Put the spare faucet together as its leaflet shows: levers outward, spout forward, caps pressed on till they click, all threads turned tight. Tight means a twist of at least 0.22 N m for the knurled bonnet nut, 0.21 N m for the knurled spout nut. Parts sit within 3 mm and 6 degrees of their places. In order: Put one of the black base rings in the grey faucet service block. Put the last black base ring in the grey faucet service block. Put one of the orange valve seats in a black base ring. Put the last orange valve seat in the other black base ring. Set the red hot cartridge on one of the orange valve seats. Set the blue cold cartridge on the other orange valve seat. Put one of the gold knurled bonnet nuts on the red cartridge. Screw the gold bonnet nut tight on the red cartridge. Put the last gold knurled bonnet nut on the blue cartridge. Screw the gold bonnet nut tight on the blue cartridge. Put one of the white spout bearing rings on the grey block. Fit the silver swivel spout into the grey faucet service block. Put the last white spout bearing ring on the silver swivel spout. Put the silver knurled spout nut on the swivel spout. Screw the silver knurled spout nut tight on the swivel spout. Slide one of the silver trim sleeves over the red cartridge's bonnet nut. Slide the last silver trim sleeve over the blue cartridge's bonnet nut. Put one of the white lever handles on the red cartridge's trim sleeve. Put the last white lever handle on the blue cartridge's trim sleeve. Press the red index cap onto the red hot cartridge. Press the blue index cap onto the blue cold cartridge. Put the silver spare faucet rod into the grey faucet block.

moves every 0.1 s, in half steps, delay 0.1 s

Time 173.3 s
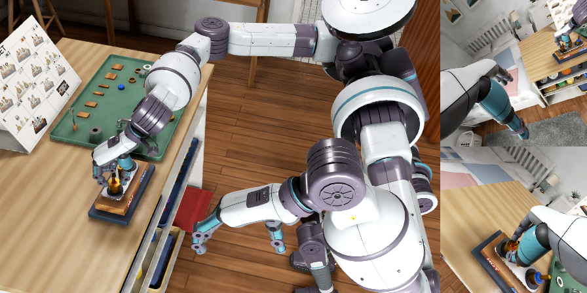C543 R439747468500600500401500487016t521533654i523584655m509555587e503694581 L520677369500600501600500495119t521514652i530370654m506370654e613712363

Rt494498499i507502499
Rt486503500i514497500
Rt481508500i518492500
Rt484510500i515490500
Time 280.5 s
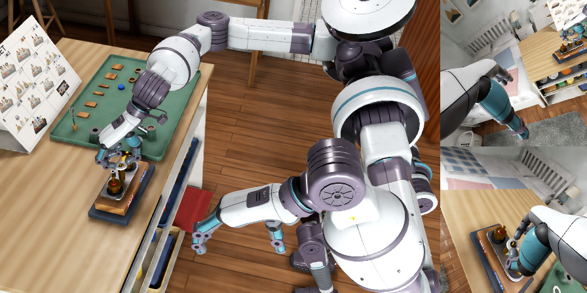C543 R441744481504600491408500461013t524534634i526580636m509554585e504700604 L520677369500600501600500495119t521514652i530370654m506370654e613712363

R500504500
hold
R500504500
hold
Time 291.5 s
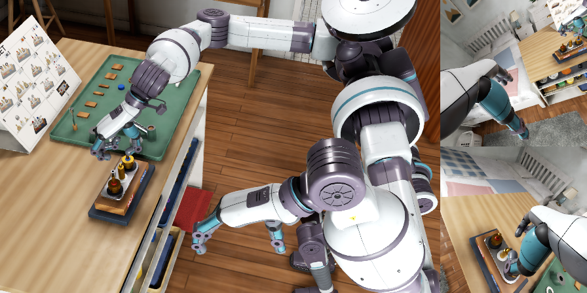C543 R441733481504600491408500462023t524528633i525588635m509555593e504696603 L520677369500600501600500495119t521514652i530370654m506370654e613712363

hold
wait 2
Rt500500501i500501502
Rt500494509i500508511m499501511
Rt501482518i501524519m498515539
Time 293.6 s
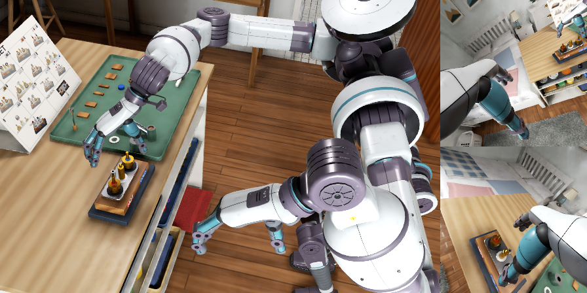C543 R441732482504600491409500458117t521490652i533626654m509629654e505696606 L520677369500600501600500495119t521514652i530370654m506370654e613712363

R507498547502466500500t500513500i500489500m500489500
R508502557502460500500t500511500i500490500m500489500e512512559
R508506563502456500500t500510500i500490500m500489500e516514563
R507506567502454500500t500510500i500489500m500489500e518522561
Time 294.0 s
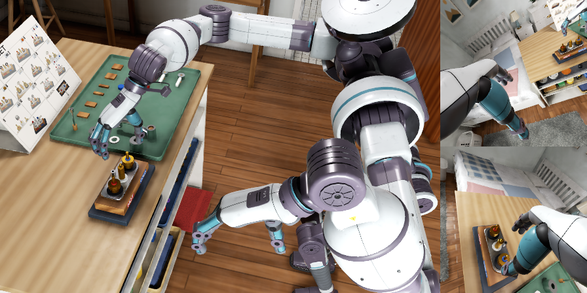C543 R442732493504600495423500436087t521506653i533612655m509615654e507699617 L520677369500600501600500495119t521514652i530370654m506370654e613712363

R509508571500452500500t500511500i500489500m500489500e518524557
R509510573500450500500t500510500i500489500m500489500
R509512573502448500500t500509500i500489500m500489500
R509514573502448500500t500507500i500495500m500489500
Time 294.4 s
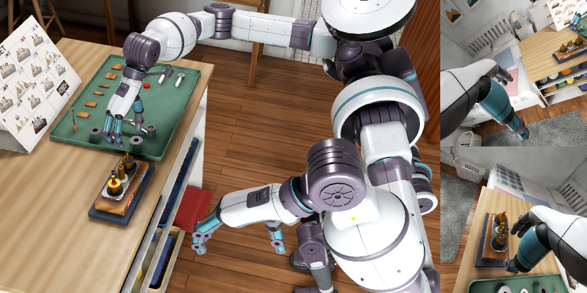C543 R444734508504600497451499413061t521519653i533599655m509602655e511704629 L520677369500600501600500495119t521514652i530370654m506370654e613712363

R511516573502448500500t500501500i500495500m500495500
R511516573502448502500t500502500i500497500m500495500
R511520573502450502500t500500499i500498500m500499500e510518523
R509522571502450500500t500510498i500495499m500494498e511516519
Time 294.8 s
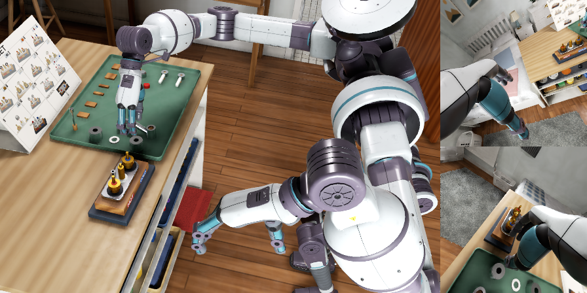C543 R447737524502600499487500401050t521522653i533592655m509593655e514710635 L520677369500600501600500495119t521514652i530370654m506370654e613712363

R509526571502450500500t500501500i500499500m500498500e509516515
R509530567500452500500t500505500i500497500m500497500e507516511
R508534563500456500500t500497501i500501500m500501501
R507540551502466500500i500501500
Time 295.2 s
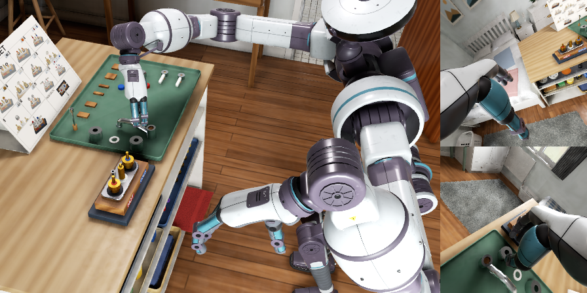C543 R449742538500600499523499403042t521527653i533590655m509590654e516714639 L520677369500600501600500495119t521514652i530370654m506370654e613712363

R506542536502474498500
R505536520502484498500
R501530508
R502518502502498500500
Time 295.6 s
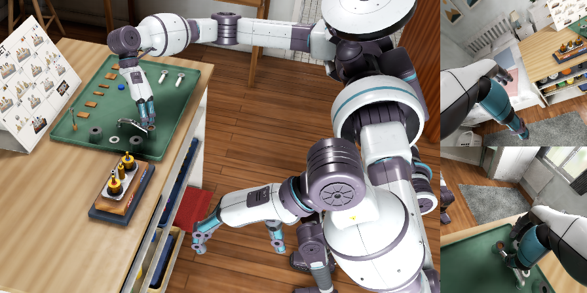C543 R450750545500600499539500408045t521525653i533591654m509591654e517718639 L520677369500600501600500495119t521514652i530370654m506370654e613712363

hold
R500500500
hold
R500502500
R508506501
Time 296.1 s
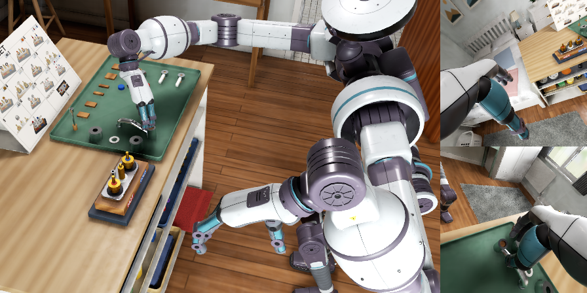C543 R450752545500600500539500408045t521525653i533591654m509591654e517718639 L520677369500600501600500495119t521514652i530370654m506370654e613712363

R516514501
R524520500
R526522500e513512519
R518524499e509506515
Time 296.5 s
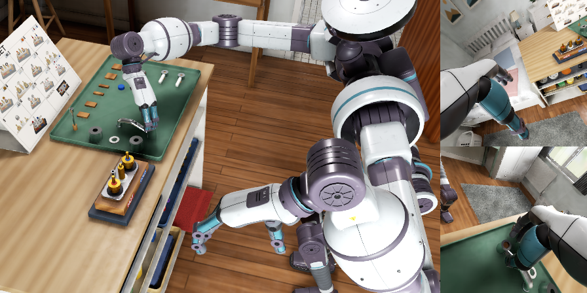C543 R454755545499600500539501408045t521525653i533591654m509591654e519720642 L520677369500600501600500495119t521514652i530370654m506370654e613712363

R506524500
R500522500
R500518500
R500514500
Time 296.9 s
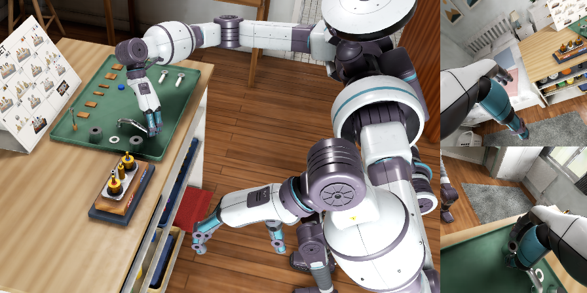C543 R455760545500600500539500408045t521525653i533591654m509591654e520722643 L520677369500600501600500495119t521514652i530370654m506370654e613712363

R500510500
hold
hold
hold
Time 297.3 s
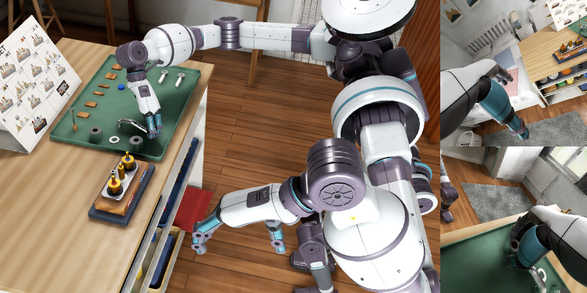C543 R455762545500600500539500408045t521525653i533591654m509591654e520723643 L520677369500600501600500495119t521514652i530370654m506370654e613712363

Rt500504500i500497500m500497500
Rt500505500i500496500m500495500
Rt500505500i500495500
Rt500504500i500496500m500495500
Rt500504500i500496500m500495500
Ri500496500m500495500
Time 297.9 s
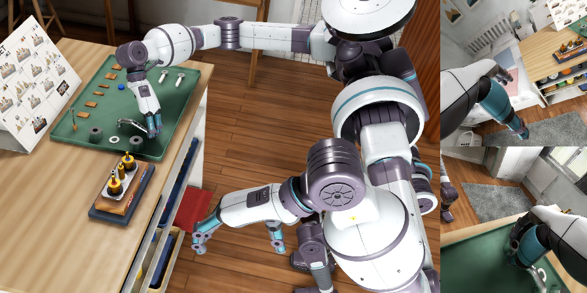C543 R455762545500600500539500408034t522531653i533586654m509585654e520723643 L520677369500600501600500495119t521514652i530370654m506370654e613712363

Rt500504500i500496500m500495500
Rt500504500i500495500m500500499
Rt500504500i500495500m500501500
Rt500504500i500495500m500501500
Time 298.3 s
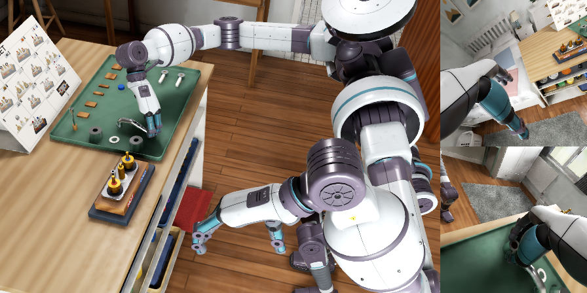C543 R455762545500600500539500408026t522535653i533581655m509582654e520723643 L520677369500600501600500495119t521514652i530370654m506370654e613712363

Rt500503499i500498499m500498499
Rt501511497i499495498m500494498
Rt502519494i499490497m499490497
Rt502522493i498488497m499489497
Rt501517495i499490497m499491497
Rm500492497
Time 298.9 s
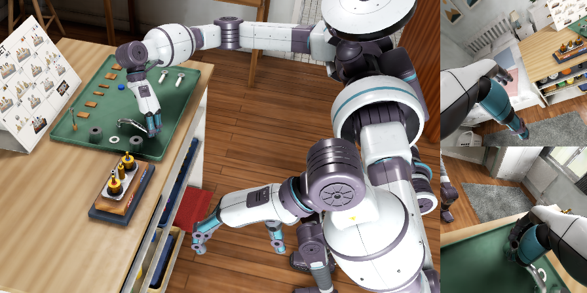C543 R455762545500600500539500408021t522538653i534579654m508581654e520723643 L520677369500600501600500495119t521514652i530370654m506370654e613712363

hold
hold
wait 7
R500488500
R500476500
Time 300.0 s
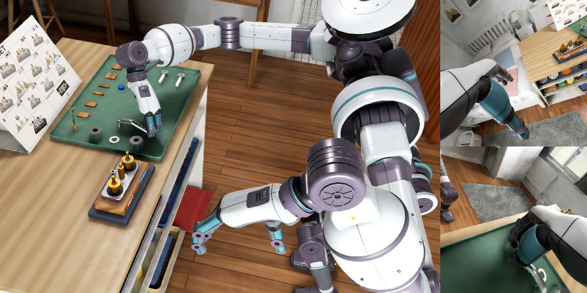C543 R455761545500600500539500408021t522538653i534579654m509581654e520723643 L520677369500600501600500495119t521514652i530370654m506370654e613712363

R500470500t502518494m500491497
R500468500t503521494i498490497m500490497
R500468500t503524492i498488496m499489496
R500464498500502500500m499488495
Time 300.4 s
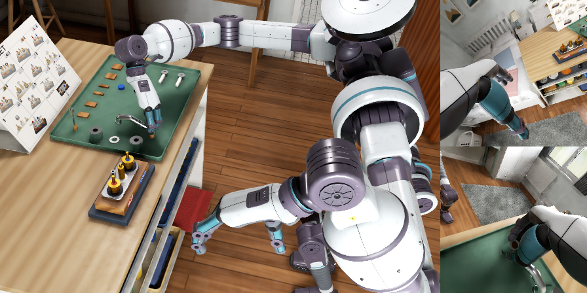C543 R455755545499600500539500408021t521538653i534578654m509581654e520720643 L520677369500600501600500495119t521514652i530370654m506370654e613712363

R501452492500512500500e496476504
R499438484502524502500t503525492e497466510
R496438472502538502500e499464512
R493446461500552502500e503470514
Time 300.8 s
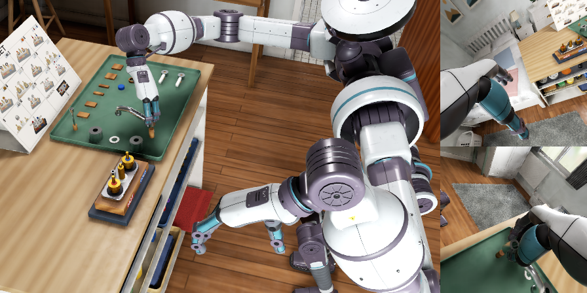C543 R455743542499600501523501403021t521538653i534578654m509580654e519714644 L520677369500600501600500495119t521514652i530370654m506370654e613712363

R491458455500560502500e503476512
R491466455500562504500e503472512
R491474455500562504500e501470510
R491474455500562504500e496468500
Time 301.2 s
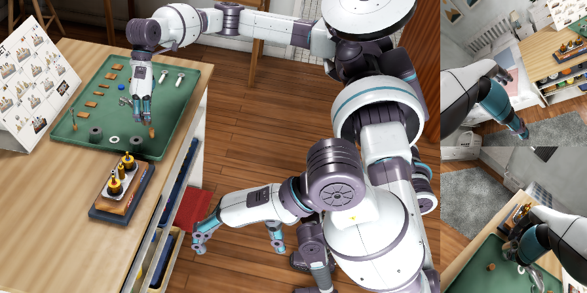C543 R452735532499600502478502403021t521538653i534578654m509580654e519707645 L520677369500600501600500495119t521514652i530370654m506370654e613712363

R491480453500562504500e491468489
R491480453500562504500e487464481
R491484455502562502500
R491484453502562502500
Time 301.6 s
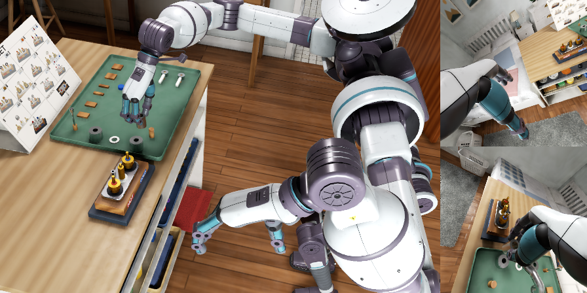C543 R450731523500600503437503423021t521538653i534578654m509580654e516700641 L520677369500600501600500495119t521514652i530370654m506370654e613712363

R491486453502562504500
R491488453502562504500
R489488453504562502500e473464430
R489490453504562500500e472464418
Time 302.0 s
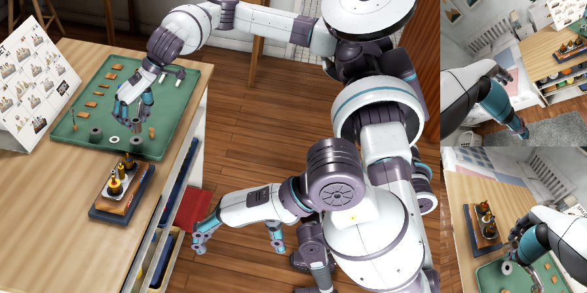C543 R448729513502600504409503459021t521538653i534578654m509580654e511694629 L520677370500600501600500495119t521514652i530370654m506370654e613712363

R489490453504562500500e474466412
R491492453504562500500
R489492453504562502500
R491494455504562500500t504525491
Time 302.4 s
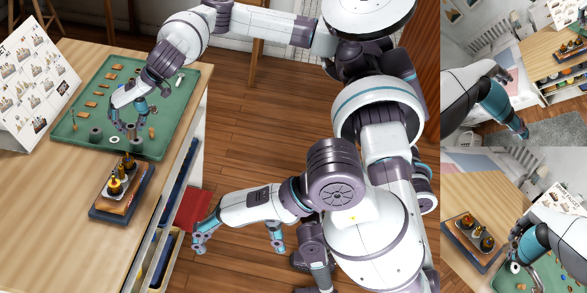C543 R446727503504600503400504504021t521538653i534578654m509580654e505689609 L520677369500600501600500495119t521514652i530370654m506370654e613712363

R491496455504562498500e489458393
R491496453504562498500e498428390
R489494453504562500500e508414386 Le500500500
R491494455504562500500e512432383
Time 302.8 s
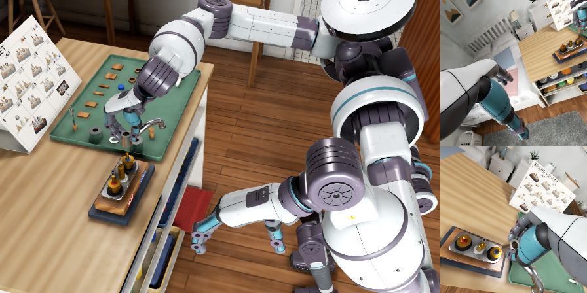C543 R444726493507600502413505548021t522538653i534578654m509581654e505676587 L520677369500600501600500495119t521514652i530370654m506370654e613712363

R491496457504560498500e512476383
R489500457502560498500e514504385
R489506457500558498500e518512389
R493508461502554498500e526500391
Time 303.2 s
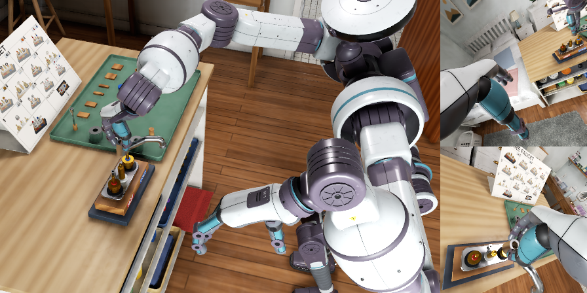C543 R442726484509600498443506582020t522538653i534578654m509581654e508674563 L520677369500600501600500495119t521514652i530370654m506370654e613712363

R496518474502538498500e522500419
R499522486502518500500
R498514496500506502500
hold
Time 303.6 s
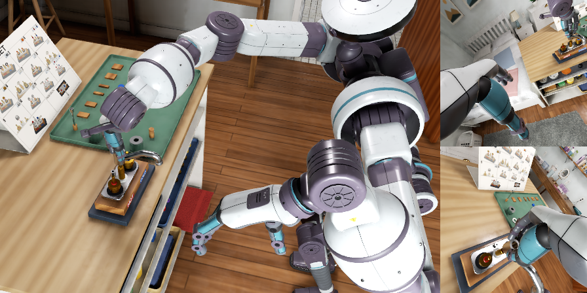C543 R441730480509600498459506591021t522538653i534578654m509581654e510675552 L520677369500600501600500495119t521514652i530370654m506370654e613712363

hold
hold
hold
R500498500500500498500
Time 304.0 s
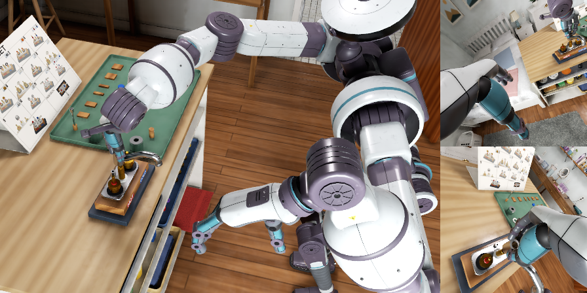C543 R441730480508600498459506591021t522538653i534578654m509581654e510675552 L520677369500600501600500495119t521514652i530370654m506370654e613712363

R500500500
R502502496500498496500
R502504494
R502506496
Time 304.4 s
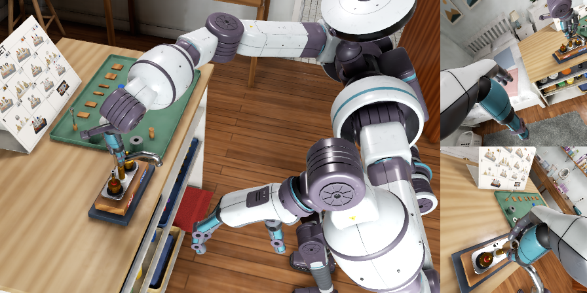C543 R442731479510599498458506591021t522538653i534578654m509581654e511676550 L520677369500600501600500495119t521514652i530370654m506370654e613712363

R500510500
R500512500
R500510500
R500510500
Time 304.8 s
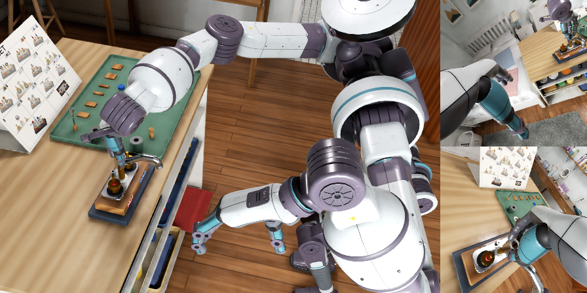C543 R442733479510599498458506591021t522538653i534578654m509581654e510677551 L520677369500600501600500495119t521514652i530370654m506370654e613712363

R500508500
R500504500
R500502500
R500502500
